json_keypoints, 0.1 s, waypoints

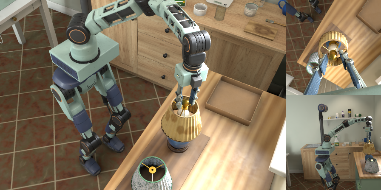R 617 1 312, 1 -1 -100, 47 88 -1, 42. Base. Camera 957 -636 1174, -43 49 -76, 75 66 0
{"arm": {"points": [616.4, 2.5, 431.7, 602.6, -26.4, 312.0, 631.6, 28.1, 311.4]}, "base": [0.0, 0.0, 0.000]}

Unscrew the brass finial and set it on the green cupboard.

{"arm": {"points": [616.2, 1.5, 432.1, 596.1, -22.2, 312.1, 638.3, 22.9, 312.0]}, "base": [0.5, 0.0, 0.000]}
